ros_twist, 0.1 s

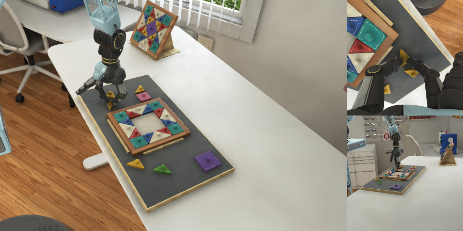R 539 185 57, -3 5 -100, -66 75 6, 8, tips 0 -18 176, 30 123 159, 0 14 179, -30 123 158. Base. Camera 229 -751 822, 42 63 -65, 87 -49 8

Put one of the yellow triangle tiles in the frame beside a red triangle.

twist: {linear: {x: 0.007, y: -0.021, z: 0.092}, angular: {x: 0.00, y: 0.00, z: 0.00}}
gripper: {position: 0.000}
thumb: {thumb_x: 0.000, thumb_y: 0.000, thumb_z: 0.000}
index: {index_x: 0.000, index_y: -0.016, index_z: 0.014}
middle: {middle_x: 0.000, middle_y: 0.000, middle_z: 0.000}
ring: {ring_x: 0.000, ring_y: -0.024, ring_z: 0.013}
cmd_vel: {linear: {x: 0.000, y: 0.000}, angular: {z: 0.00}}
